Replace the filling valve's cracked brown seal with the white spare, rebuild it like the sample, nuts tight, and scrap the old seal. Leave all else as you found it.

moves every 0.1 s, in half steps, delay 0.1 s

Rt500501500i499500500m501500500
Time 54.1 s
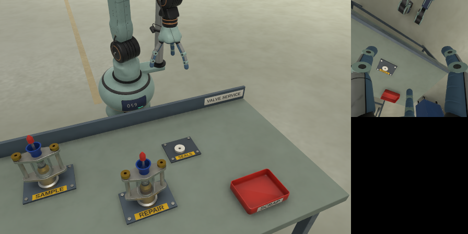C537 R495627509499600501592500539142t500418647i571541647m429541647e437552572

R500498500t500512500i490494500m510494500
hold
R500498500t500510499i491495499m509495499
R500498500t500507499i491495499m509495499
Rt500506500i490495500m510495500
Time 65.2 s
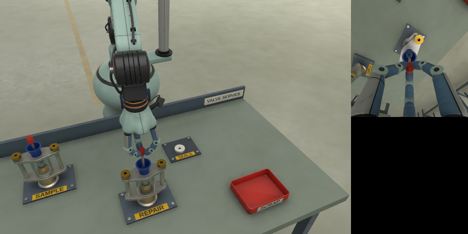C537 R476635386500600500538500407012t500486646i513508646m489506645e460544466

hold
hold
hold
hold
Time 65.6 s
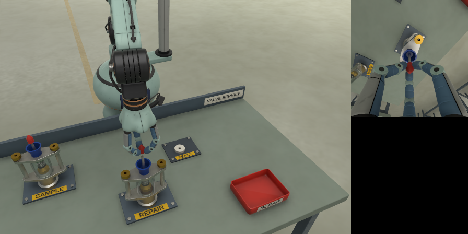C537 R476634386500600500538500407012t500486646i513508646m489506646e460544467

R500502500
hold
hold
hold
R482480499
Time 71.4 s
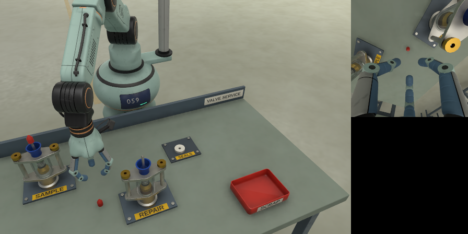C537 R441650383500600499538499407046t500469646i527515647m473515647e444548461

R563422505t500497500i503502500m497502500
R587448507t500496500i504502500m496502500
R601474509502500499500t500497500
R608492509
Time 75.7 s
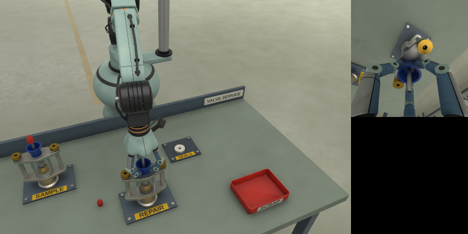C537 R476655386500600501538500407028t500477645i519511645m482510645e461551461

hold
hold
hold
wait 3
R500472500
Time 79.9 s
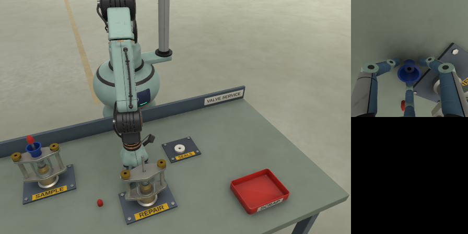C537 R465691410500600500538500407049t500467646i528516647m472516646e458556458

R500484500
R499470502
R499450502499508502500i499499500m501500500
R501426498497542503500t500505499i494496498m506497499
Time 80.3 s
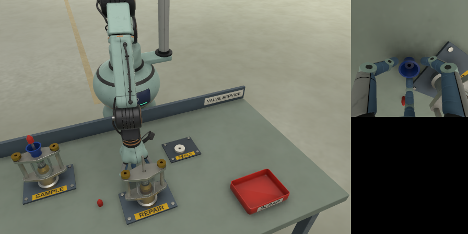C537 R465687410500600500538500407055t500465646i531518647m469518646e458553460

R505410497495580505500t500503500i497498500m503498500
R507404496494596507500t500504499i495497499m505497499
R510402494492600506500t500501501i500500501m501500501
R512402493490600506500t500504499i495497499m505497499
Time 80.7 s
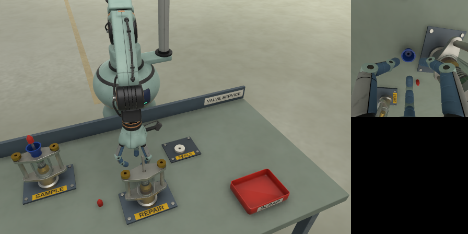C537 R466668410496600498489497401047t500468646i527516646m473516646e458541469

R512402493488602505500t500501501i500500501m500500501
R515402492486602505500t500504499i494497498m505497498
R518406488485600502500t500501501i500500501m500500501
R531416477485600502500t500503499i495497499m505497499
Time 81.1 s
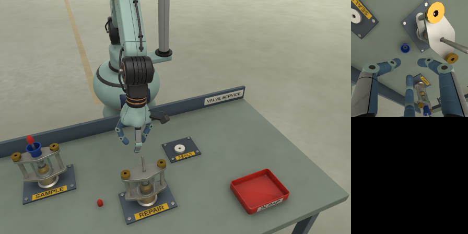C537 R468647408488599494424487436041t500471646i524514646m476514646e460532479

R547432463483600502500t500499501i502501501m498501501
R565458451479598501500t500504499i495497499m504497499
R573482445477600500500t500500501i502501501m498501501
R570514449475600499500
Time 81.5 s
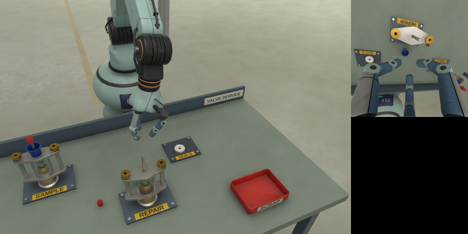C537 R478632400482598492402482506037t500473646i522513646m478513646e464533479

R558542456475590499500t500499500i501500500m500500501
R536564475484558500500i501500500m500501500
R510576492494520498500t500501500
R500574500
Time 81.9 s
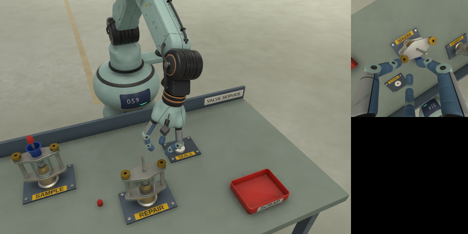C537 R490639391475596491424487564037t500473646i523513646m477513647e473544470

R498564499t500499500m500499500
R500546500501500496500t500504498i494497498m506496498
R498528499502500492500t500505500i496498500m503498500
R498512499i498499500
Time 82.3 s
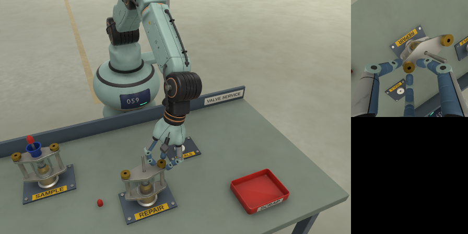C537 R490653391476597491425488565035t500474646i522512646m478512646e474550467

R498504499501500496500t500503499i496498498m505497498
Rt500507496i489494494m512493494
R500500500t500514494i482490491m519489490
Rt500510496i486492494m515491493
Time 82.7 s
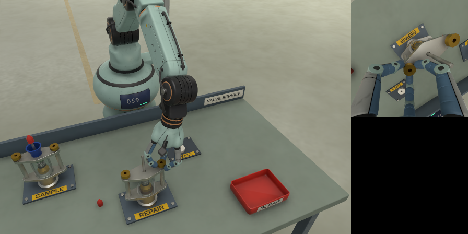C537 R490655391480598492425490565025t500480645i517510644m482511645e473550466

Rt500506498i489494496m512493495
hold
hold
R500500500509452505500
R500500500518404509500
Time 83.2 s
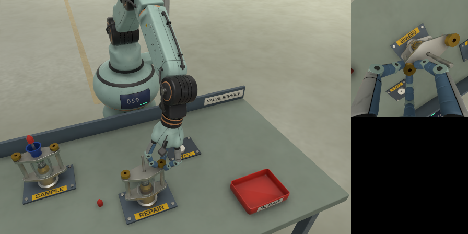C537 R489655391480598492422489561024t500481645i517509645m482510646e473550466

R500500500522388510500t500507497i489494494m514494494
R500500500524388513500t500509496i487492493m516493492
R499500502524386513500t500510496i486491492m519493491
R499500502524388511500t500511496i486490492m520492490
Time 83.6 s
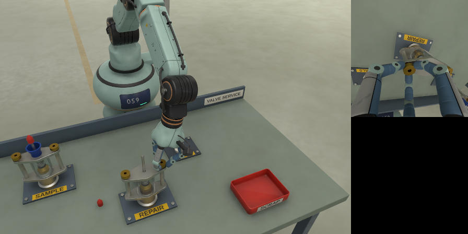C537 R490655391480598491404478481023t500481645i515510645m481509646e473550466

R498498501524388511500
R498500499524386513500m520492489
R498500499524386513500
R498500499524386513500
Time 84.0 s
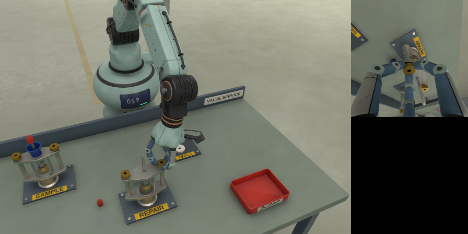C537 R490655391480598491453483413022t500481645i515509644m482509647e473550466

R498500499524386513500
R498500499524388513500t500512494i487492494
R498500499524386513500
R498500499524386513500i488493495
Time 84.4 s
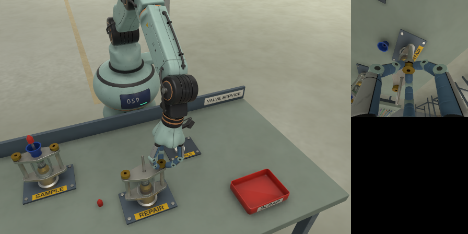C537 R490655391480598492536499407022t500480646i515508643m482509646e473550466

R496500499524386513500
R497500497524386513500
R499500498524388513500
R499500498524386513500
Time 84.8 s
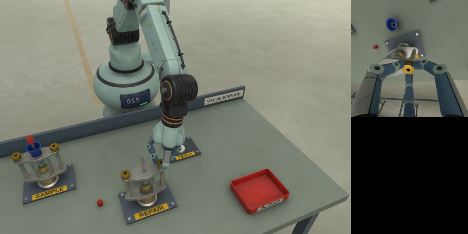C537 R490655391480598492593516466022t500479646i516507643m484509645e473550466

R499500498522384512500i487495495m516492491
R498500499522386512500
R498500499522388512500
R499502498524388513500t500514493i485495493m514490492
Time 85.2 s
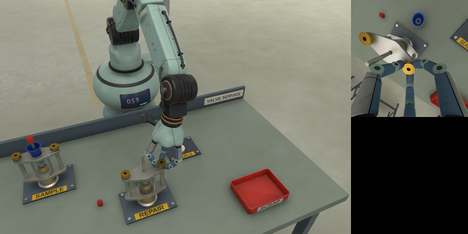C537 R490654391480598492584521551022t500479646i517507645m485510644e473550466

R499502498524386513500
R498500499522388512500i483495492m512490493
R498500499522386512500
R499502498522392512500
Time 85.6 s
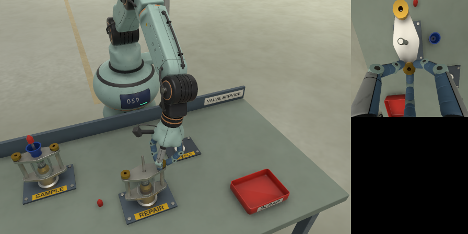C537 R490654392480598492515511598023t500480645i517508645m485510644e473550466

R501502498512434508500
hold
Rt500512495i484491491m514489493
R500502500500500500500
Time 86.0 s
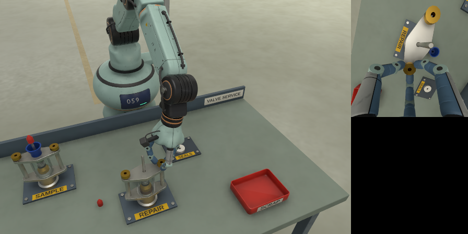C537 R490654391480598492475503597023t500481645i517510646m484510644e473550466

hold
hold
R500502500498502508500t500509496i487494494m510492496
R502502501493510511500t500503499i496498498m504497499
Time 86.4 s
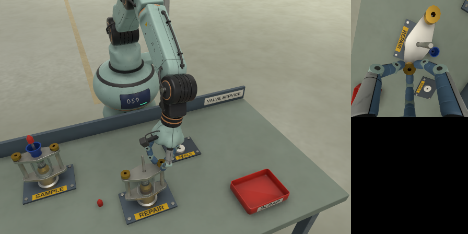C537 R490654391480598492475503597023t500480645i517509645m484510644e473550466

R502502499484548504500t500499500i501501500m500501500
R501502498477590494500t500497500i503502500m497501500
R501502498472610488500t500495499i503503499m495501500
R500502500470614488500t500500499i499500500m499498500
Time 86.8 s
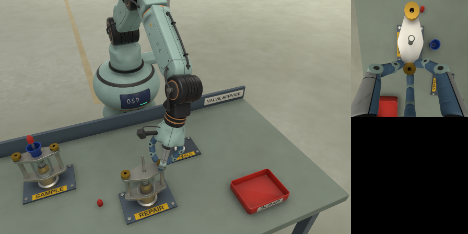C537 R490655391475596490520515597028t500478646i520510646m482512644e475550467

R500500500470612488500t500499500i501501500m499500500
R500500500470612488500t500498501i502502500m498501501
R500500500471612486500i503502501m496502502
R500500500473612486500t500497501i503502501
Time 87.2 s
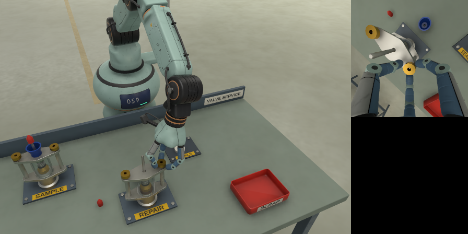C537 R490655391474596489585528545032t500475646i521512646m480512645e475550467

R500498500473612486500
R501500498473614484500m498501501
R501500498471612484500
R498500499473610486500t500499500
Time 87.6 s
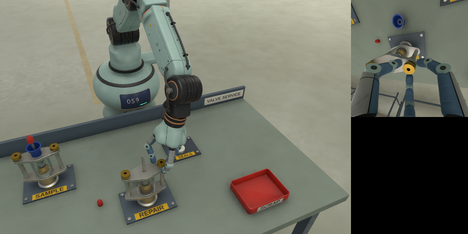C537 R490655391476597490590518460037t500473646i523513647m477513646e475550466

R498500501472612488500
R500500500472612488500
R500500500473612486500
R500500500473610486500
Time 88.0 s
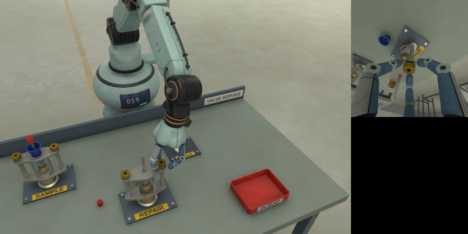C537 R490655391476596490530498405039t500473646i523513647m477514647e475550466

R498500499472612488500
R500500500472612488500
R500500500473610486500
R500500500473610486500i499500500m501500500
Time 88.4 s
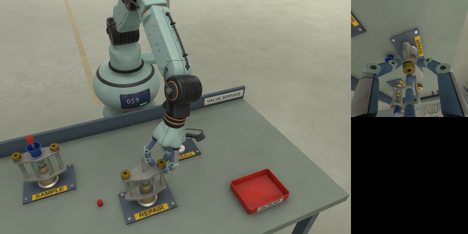C537 R490655391475596490449478417039t500472646i523513647m477514647e475550466

R499500502472610488500t500503499i495497498m505497498
R499500502472612488500t500503500i498499500m502499500
R500500500473612486500t500503500i496498499m504497499
R500500500473612486500t500500501i501501501m499500501
